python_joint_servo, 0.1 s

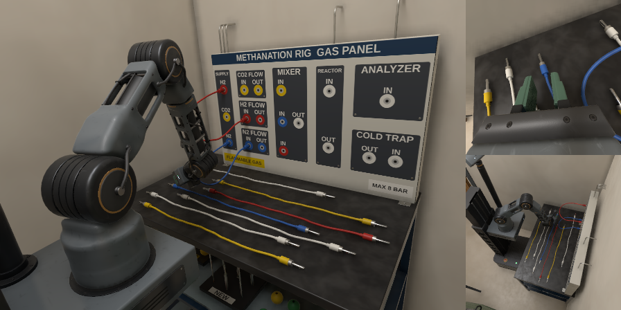R joints -14 47 114 106 51 22, 485 251 58, 21 82 -53, 97 -25 0, 28. Torso joints 512. Base. Camera -157 -483 485, 74 57 -35, 58 -81 -10
arm.servo_j([-0.244, 0.821, 1.987, 1.844, 0.889, 0.377])
arm.gripper.move(0.028)
torso.move(0.512)
base.move(0.000, 0.000, 0.000)

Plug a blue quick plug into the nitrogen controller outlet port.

arm.servo_j([-0.286, 0.849, 1.945, 1.875, 0.871, 0.389])
